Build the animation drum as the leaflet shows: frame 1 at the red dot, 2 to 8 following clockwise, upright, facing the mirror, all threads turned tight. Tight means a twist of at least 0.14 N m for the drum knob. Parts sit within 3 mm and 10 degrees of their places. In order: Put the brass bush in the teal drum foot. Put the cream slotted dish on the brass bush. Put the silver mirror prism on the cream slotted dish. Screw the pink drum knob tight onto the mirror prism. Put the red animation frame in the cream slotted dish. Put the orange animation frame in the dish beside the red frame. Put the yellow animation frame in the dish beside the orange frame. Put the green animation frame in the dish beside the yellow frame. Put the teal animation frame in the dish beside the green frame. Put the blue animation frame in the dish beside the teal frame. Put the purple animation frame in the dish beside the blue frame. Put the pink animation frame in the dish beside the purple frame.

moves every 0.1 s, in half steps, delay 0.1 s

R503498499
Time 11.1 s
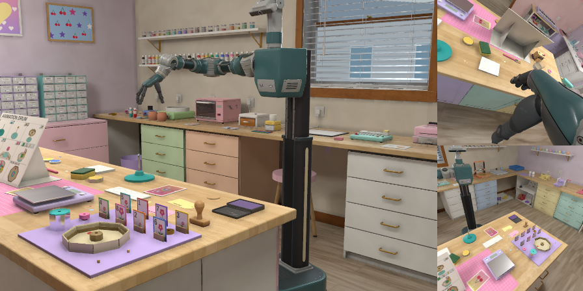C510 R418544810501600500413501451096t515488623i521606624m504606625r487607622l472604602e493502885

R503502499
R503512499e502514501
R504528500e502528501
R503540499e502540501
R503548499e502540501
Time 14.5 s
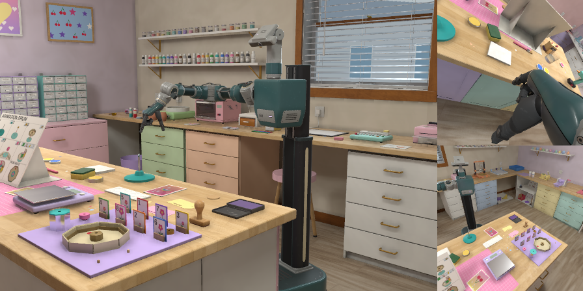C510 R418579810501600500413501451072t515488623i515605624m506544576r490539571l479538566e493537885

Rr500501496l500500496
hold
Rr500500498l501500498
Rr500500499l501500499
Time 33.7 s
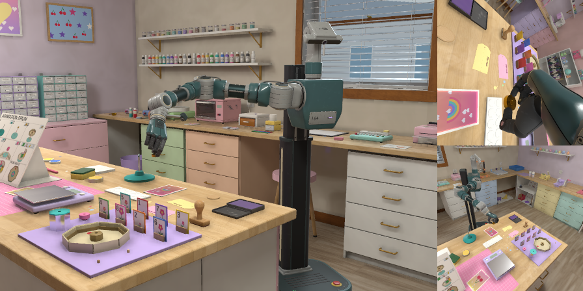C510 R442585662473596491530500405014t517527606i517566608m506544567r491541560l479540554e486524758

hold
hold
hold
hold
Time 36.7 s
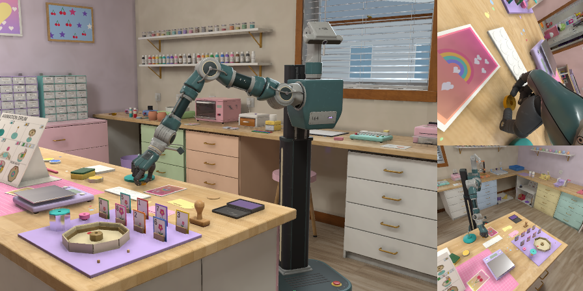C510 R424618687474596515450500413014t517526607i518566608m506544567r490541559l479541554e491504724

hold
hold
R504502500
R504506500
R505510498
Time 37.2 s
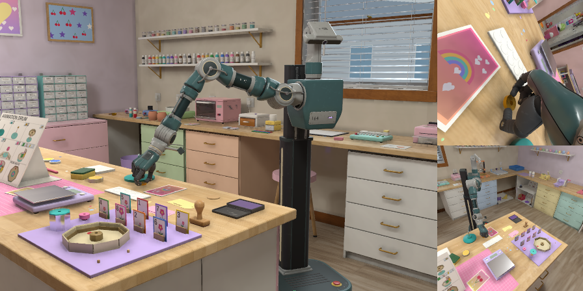C510 R425618687474596515450500413014t517526607i518566608m506544567r490541559l479541554e491504724

R504510500
R504512500
R503510499
R503510499
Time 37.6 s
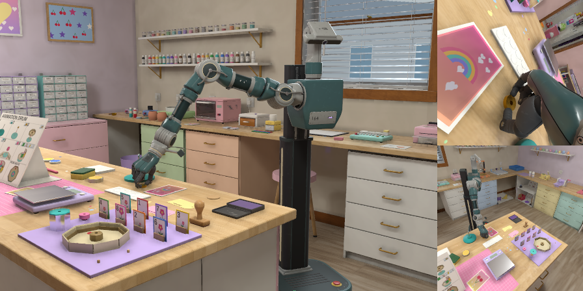C510 R425621686475596515450500413014t517526607i518566608m506544567r490541559l479541554e491506723

R504498500
hold
hold
hold
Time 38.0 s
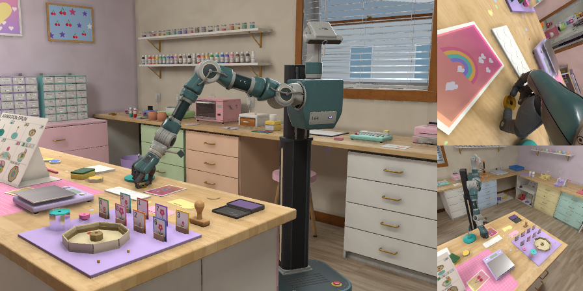C510 R425621686474596515450500413014t517526607i518566608m506544567r490541559l479541554e491507722

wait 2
Rm500500501r500500501l500500501
Ri500499500
R504496500t500499500i500501500m500500499r500500499l500500499
Rm500500499r500500499l500500499
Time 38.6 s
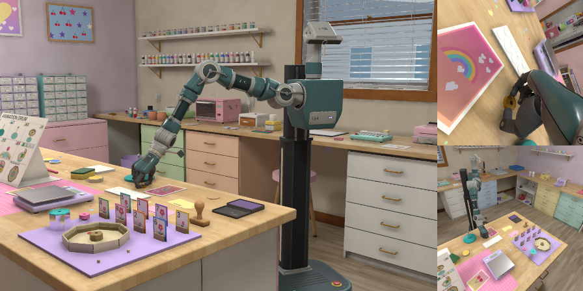C510 R425621686474596515450500413014t517526607i518566608m506544567r490541560l478540554e491507722

R504492500498500499500t500497500i500502500
R504486500499502497500t500497500i500503500
R504486502495510496500t499495500i499505500m500500502r500500501l501500501
R504492502493516492500t499496500i499506500m500499504r500499503l501499503
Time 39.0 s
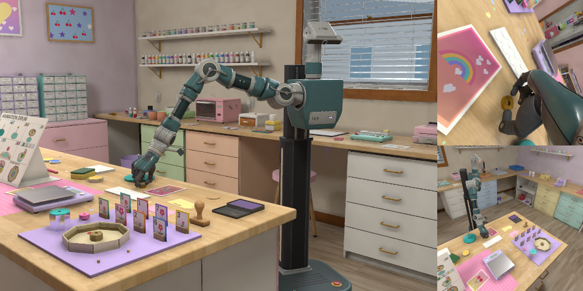C510 R425619686476596514449500414019t517523607i518569608m506544566r490541559l478540553e491506724

R504494502490524489500m500500506r500498503l500499504
R504492502489528486500m500500505r500498503l500499504
R506492501489532486500m500500504r500499503l500500503
R504492500487530485500
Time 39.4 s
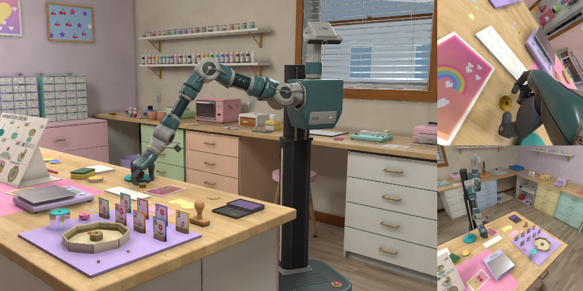C510 R425618686486599511435499424025t516520607i517574608m506544573r490539563l478539558e490505727

R504492502487522485500
R502494501484514486500r500501501l500500501
R503498503484510488500r500501501
R503500503480510486500r500501501e485556585
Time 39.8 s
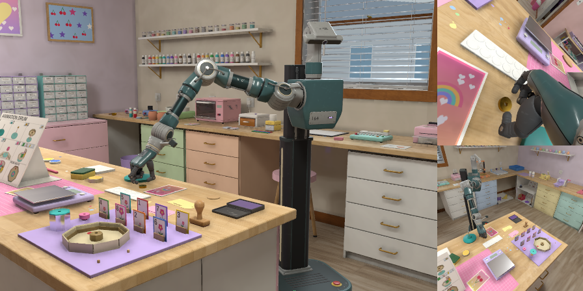C510 R425617686497600503425500434024t516520607i517574608m506543574r490540565l478539559e489507736

R504498502475510482500r500500501e488568592
R505500503474512479500
R505500503474512479500
R504500500479510484500
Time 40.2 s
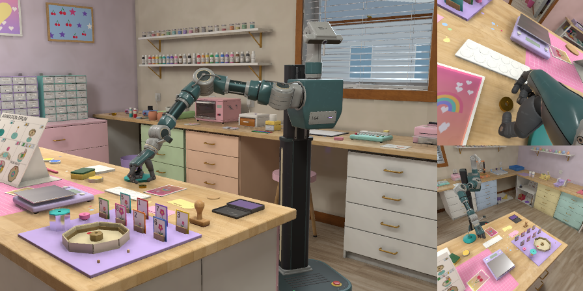C510 R426617686510598485419499441024t516520607i517574608m506543574r490540566l478539560e487518754

R503498499484508488500
R503498499490504493500
hold
hold
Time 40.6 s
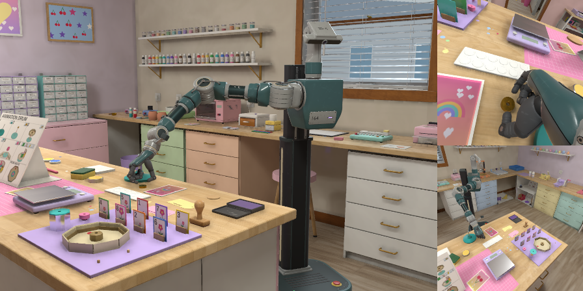C510 R426617686517595474417500445024t516520607i517574608m506543574r490540566l478539560e487527763

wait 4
R501498498
hold
R503498499
hold
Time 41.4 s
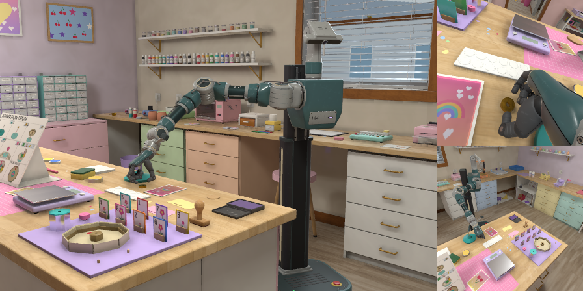C510 R426617686517595474417500445024t516520607i517574608m506543574r490540566l478539560e487527763

hold
R503502497
R503508495
R503510495
R502510496
R503510499
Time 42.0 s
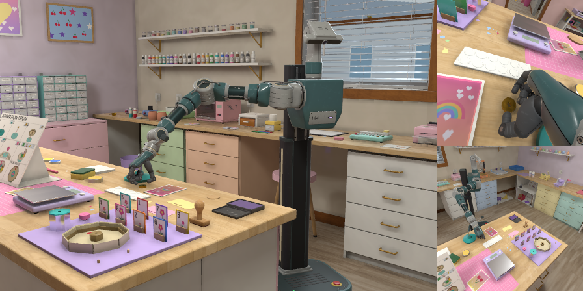C510 R426618685517595474417500445024t516520607i517574608m506543574r490540566l478539560e487529762

R504512500
R504510500
R503510499
R503510499
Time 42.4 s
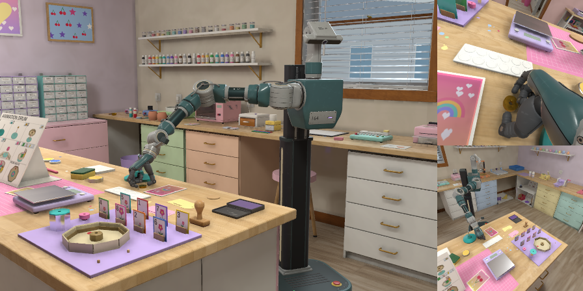C510 R426621685517595474417500445024t516520607i517574608m506543574r490540566l478539560e487530762

R503498499
Ri499501500
Rt500499500
hold
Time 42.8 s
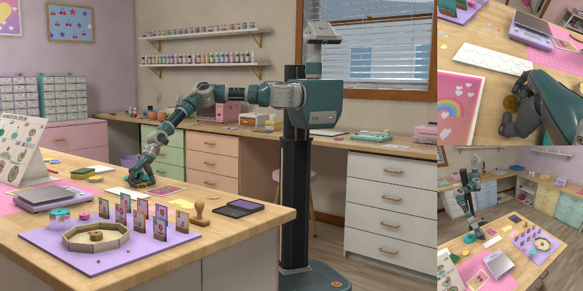C510 R426621685517595474417500445024t516520606i517574608m506543574r490540566l478539560e487531762

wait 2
R503500499t500501500i500498500
R503502499t501505500i501495500
hold
Rt500504500i500495500
Ri501495500
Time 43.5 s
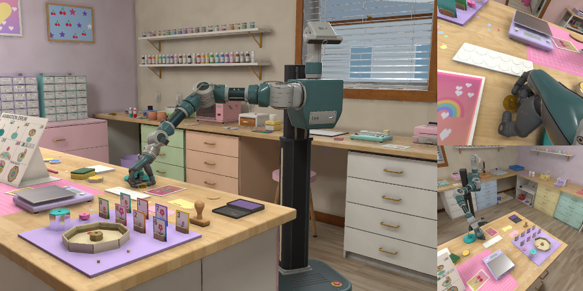C510 R426621685517595474417500445021t517522606i517571608m506543574r490540566l478539560e487531762

Ri500495500
Rt500503500i501495500
Rt500504500i500495500
R503498499t500505501i500499500
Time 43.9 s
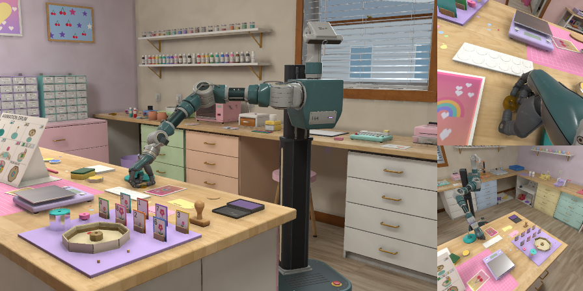C510 R426621685517595474417500445016t517523606i517566608m506543574r490540566l478539560e487531762

R504494500t499501500i500498499
R504490500t500503499i501496498m500500497r500501498l501500498
R503482497t500503498i501495497r500500497
R503468499t500502499i500497499m500500497l501500497
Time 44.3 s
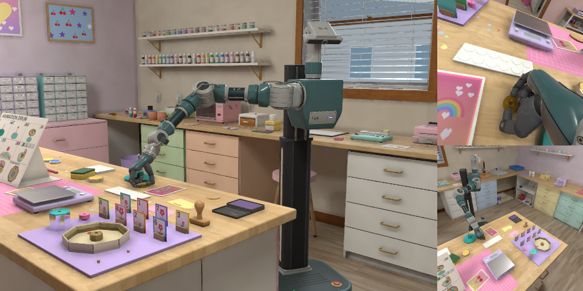C510 R426621685517595474417500445015t517525607i517565608m506543574r490540566l478539560e487530762

R504450500t500500499i500498499m500500497r500500497
R504426500m500500497r500500497l500500498
R503404499r500501498l500501498
R501390503r500501498
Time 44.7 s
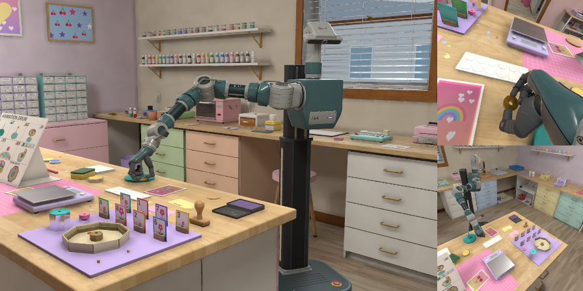C510 R426611685517595474417500445014t517525606i517565608m506543569r490540562l479539556e488523763

R500386509500498500500t500501500i500497499m500501499
R493402539500486500500t500502500m500501498l500500499e517494545
R483428574501474498500t500502499i501496498r499501498l500500498e514538560
R477462602499464497500t500503498m500500497e512576560
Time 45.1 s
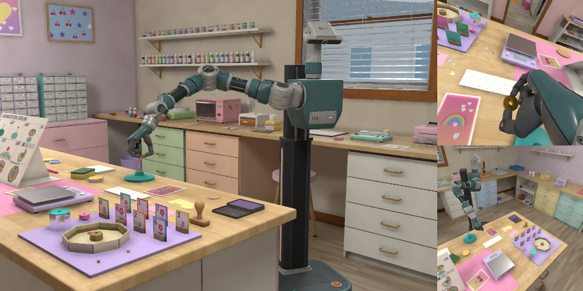C510 R426591686517595475417500444015t517525606i517565608m506544568r490541560l479540555e492513770

R475488612498460499500i501495498m500500497r500501498l500501498e506584540
R478504604500464500500t500503499r500501498l500501498
R483508589500470500500m500501498r500501498
R490514559501478498500i501494498
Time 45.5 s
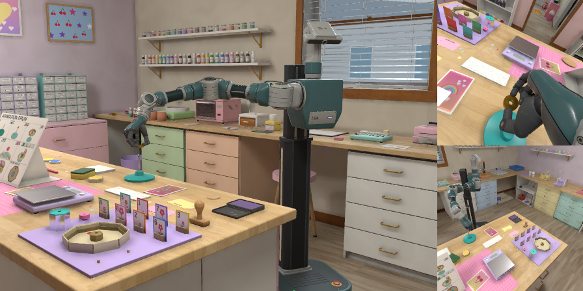C510 R420585710524595480436500423014t517526606i518565608m506544564r490542558l478541552e494527780

R496518533501484498500
R499514511r500501499
Rt500500499i500496499
R504498500502500501500t500499499i500497499m500499502r500499501l501500501
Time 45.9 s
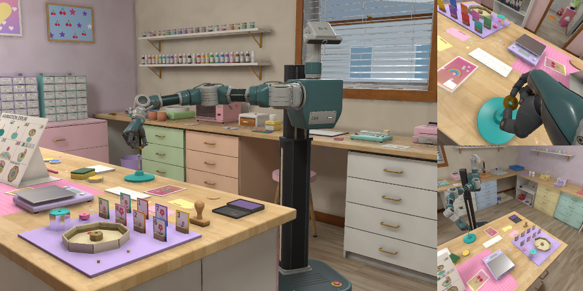C510 R418588719527595483446500416014t517526607i518565608m506545563r490543556l478541551e493533778

Rm500499503r500499503l501499502
Rm500499504r500499503
Rt500501499i500498499l500499502
R502502496
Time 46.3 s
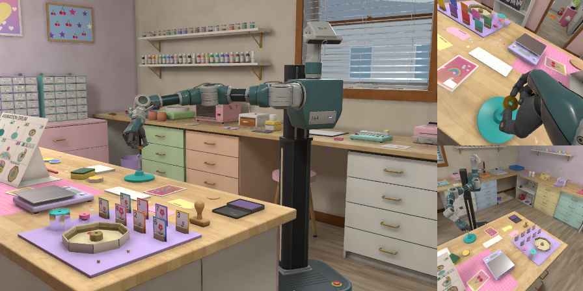C510 R418588719527595483446500416015t517525606i517565608m506544566r490542559l479541553e493533778

R502506496
R501510498
R500510500
R501508498
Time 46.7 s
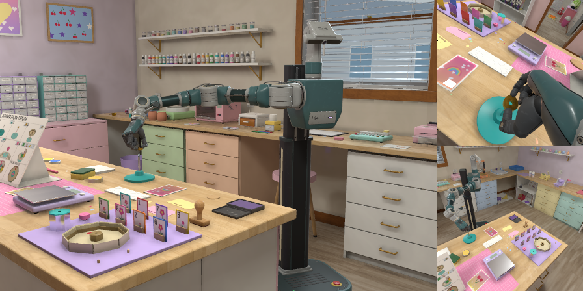C510 R418589719527595483446500416015t517525606i517565608m506544567r490542559l478540554e492534778

R501508498
R503508499
R503510499
R503510497
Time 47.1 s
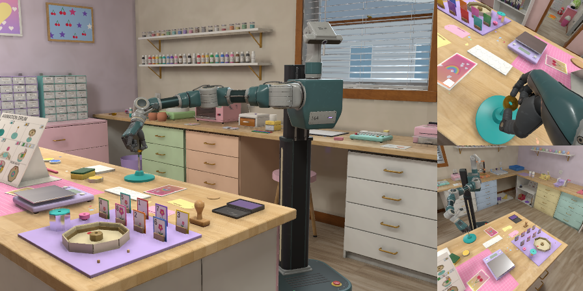C510 R417591719527595483446500416015t517525606i517565608m506544567r490542559l478540554e492535777

R503508497
R504508500
R504508500
R504508500
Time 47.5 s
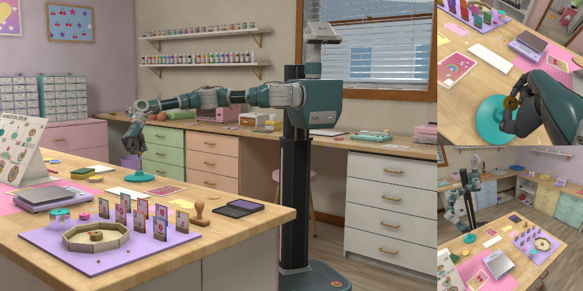C510 R417593719527595483446500416015t517525606i517565608m506544567r490542559l478540554e492537777

R503510499r500499501
hold
hold
Rt500502500i501496499
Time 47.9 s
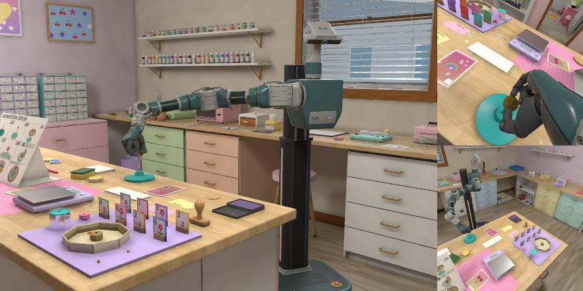C510 R417595719527595483446500416014t517526606i517565608m506544567r490541560l478540554e492538776

R504498500
R504502500
R504516500t500501499
R504532500
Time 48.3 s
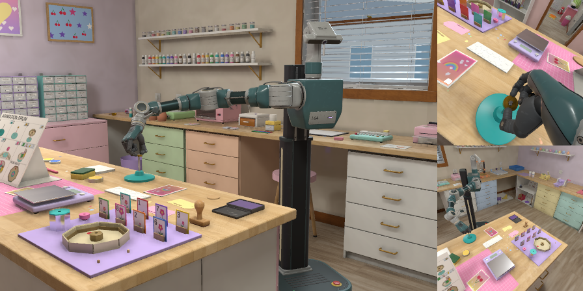C510 R417595719527595483446500416014t517526607i518565608m506544567r490541560l478540554e492538776

R504548500
R504554500t500501499r500501499e494532480
R503552497500500500500e494530475
R503544499
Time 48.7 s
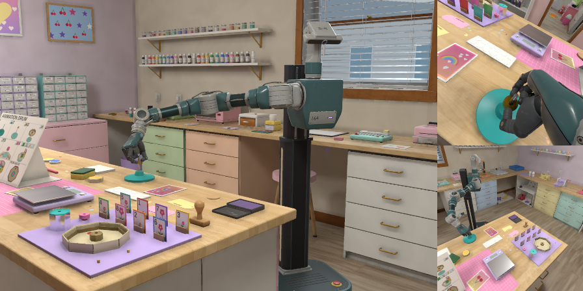C510 R417604719527595483446500416014t517526606i518565609m506544567r490541560l478540554e492543775

R504530500
R504520500
Rr500499501
hold
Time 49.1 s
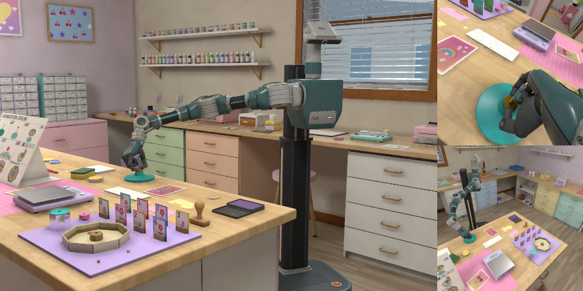C510 R417612719527595483446500416014t518526606i518565608m506544567r490542559l478540554e492547773

Ri500495498r499500500
Rt499502500m500500499r500501499l501501499
Ri500496498
Rt500501500i501499500r501500500l500500499
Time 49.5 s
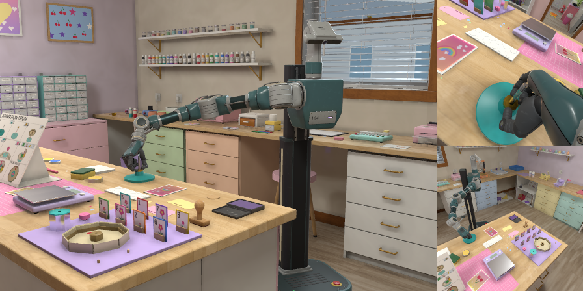C510 R417612719527595483446500416013t518527606i517565608m506544567r490542559l479541554e491547772

Rt500499500i501500500m500500501r500499501l500499501
R503498499t500498500i500501500m500500501
Rt500497501i500502500l500500501
Rt499496501i499503500
R505494498t499494500i499508500m500500501r500500501l500500501
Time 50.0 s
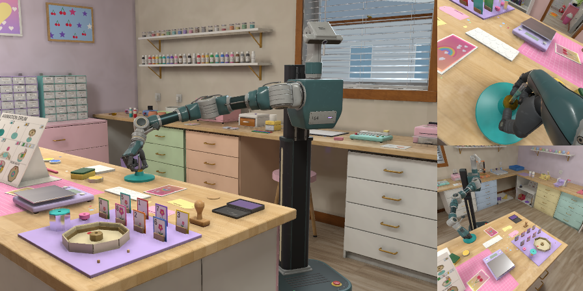C510 R417612719527595483446501416016t518525606i518567608m506544567r490541560l478540554e491547772

R505478498t499495500i499510500m500500504r500500502l500499502
R505460498i499506499m500499505r500500503l501498503
R504436500i499501499m500500505l501499503
R503418499m500500503r500500502
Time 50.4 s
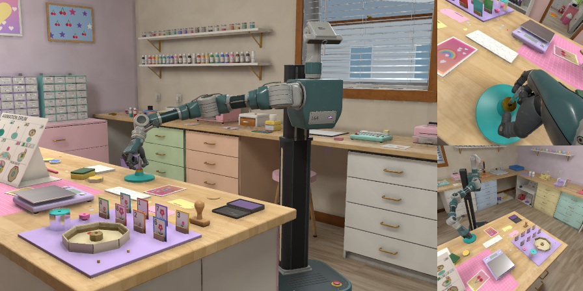C510 R417609719527595483446500416025t517519607i517575608m506544570r490541562l478540556e492545774

R503408499i500499500m500500502r500500502l500500502e497448503
R503408497
R505424498r500500502
R505446498r500499501
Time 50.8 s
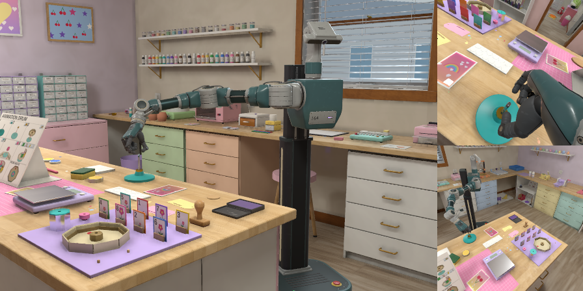C510 R417590719527595484446501416026t517519607i516575608m506543574r490541565l479539559e492534777

R503472499
hold
hold
hold
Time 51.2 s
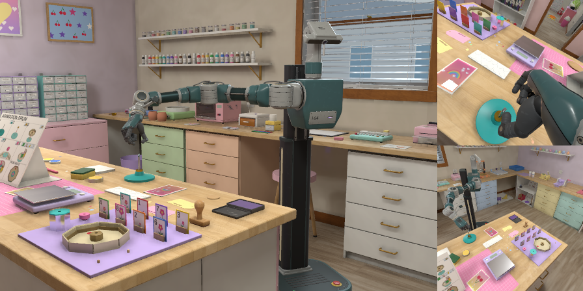C510 R417583719527595483446501416025t517519607i516575608m506543574r490540566l479539559e492531777

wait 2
Rt500500501i500501502m500500501
Rt501496508i500507510m499501512
Rt501486515i501519516m499510532
Rt498475515i505526514m499538547
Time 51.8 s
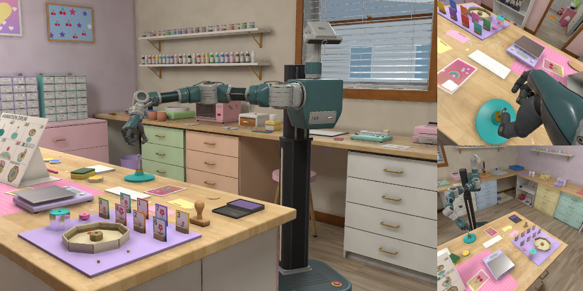C510 R417583719527595483446500416027t517518609i516577611m506543577r490540566l479539559e492531777

Rt498474508i506520507m501560538
Rt500482502i505511501m501553519
Rt499492500i504504500
Rm500510499
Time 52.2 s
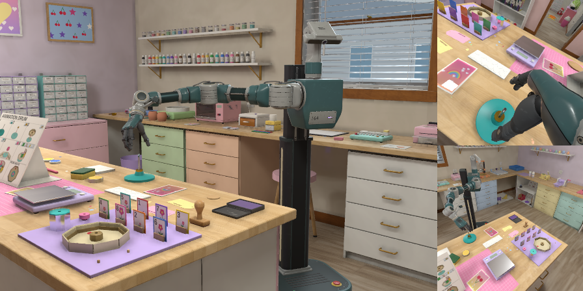C510 R417583719527595483446500416095t516490623i522604625m506596626r490540566l479539559e492531777

Rt499500500
R505492498t499506502i500493501m500494500
R505478498t500512501i500487501m500488500
R504470500t500513501i500485501m500488500
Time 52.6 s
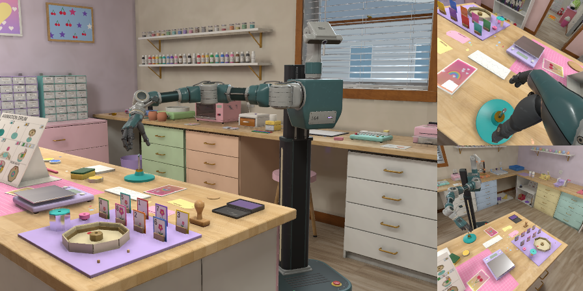C510 R417583719527595483446500416096t515489623i524604624m506605625r490540566l479539559e492531777

R503468499t500511500i500487500m500488500
R503476499t500510499i500488500m500488500
Rt500510500i500495500m500489500
Rt500505500i500495500m500495500
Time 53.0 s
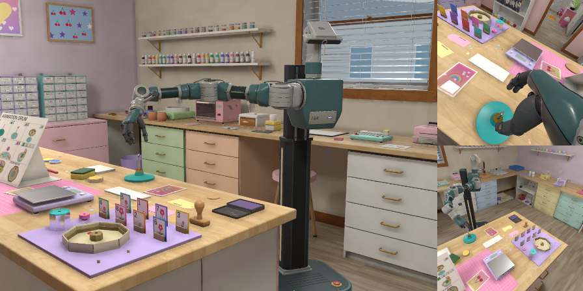C510 R417577719527595483446500416064t515506624i524584625m506587625r490540566l479539559e492528777

Rt500501500i500499500m501500500
Rt500505500i500496500m500498500l500501500
Rt500499500i500499500m500499500 B502501499
Rt500508500i500496500m500495500r500500499 B508502497
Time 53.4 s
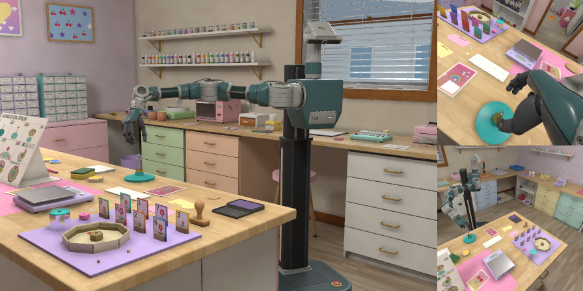C510 R417577719527595483446500416056t515511624i524581625m506583625r490540566l478539559e492528777

Rt500501500i500501500m500499500r500500501 B517505494
Rt500501500 B527508490
Rr500500501 B536510487
B544512484
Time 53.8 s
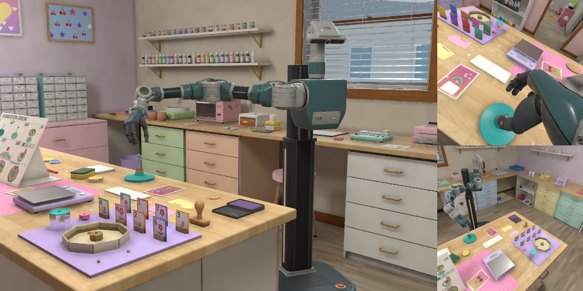C510 R421577716527595483444500417053t515513625i524581625m506581625r490540566l478539559e496528774

B551514482
B557516480
B562517478
B566518476
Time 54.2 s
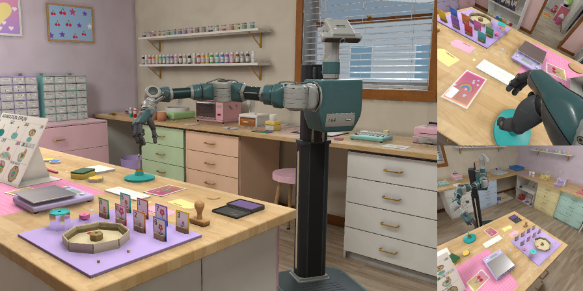C510 R431577707526595481440500420054t515513625i524581625m506581625r490540566l478539559e508528762

B568519474
B570519474
B570519474
B570519475
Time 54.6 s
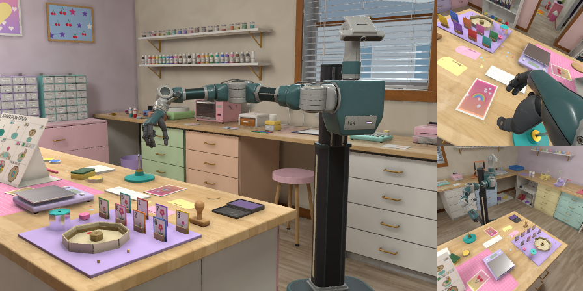C510 R443577695524595479434500425054t515513625i524581625m506581625r490540566l478539559e524528745

B567518476
B563517477
B558516479
B553515481
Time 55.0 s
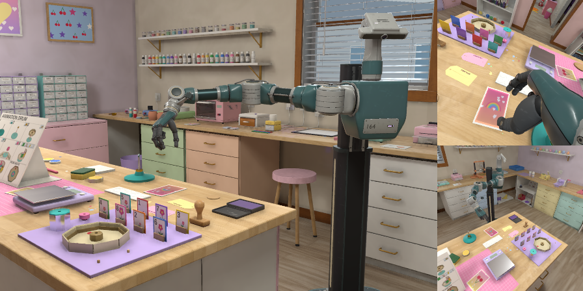C510 R454577683523595478429500430054t515513625i524581625m506581625r490540566l478539559e538528726

B546513483
B538511485
B530509489
B521506492
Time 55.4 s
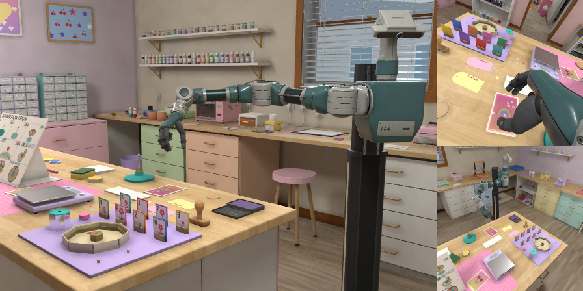C510 R460577674522595477426501433054t515513625i524581625m506581625r490540566l478539559e548528712

B512503496
B505501497
B508501494
B516501487
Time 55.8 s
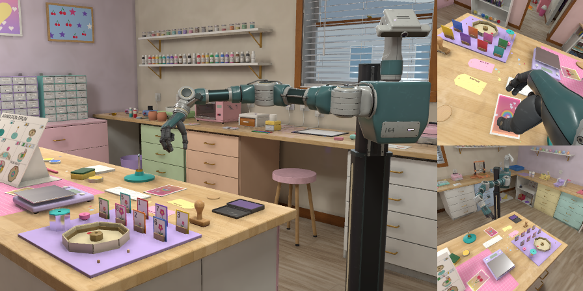C510 R462577672521595476425501434054t515513625i524581625m506581625r490540566l478539559e550528708

B528501478
B538501472
B547501465
B554501459
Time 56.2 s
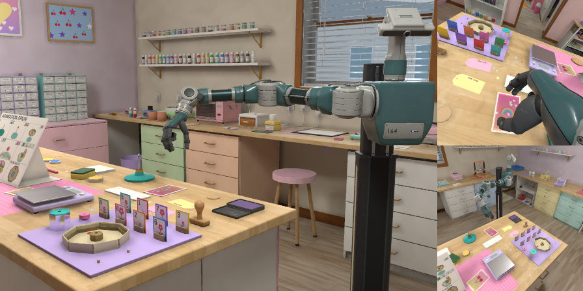C510 R463577673520595475421500439054t515513625i524581625m506581625r490540566l478539559e553528704

B559500454
B564500450
B568500448
B570500446
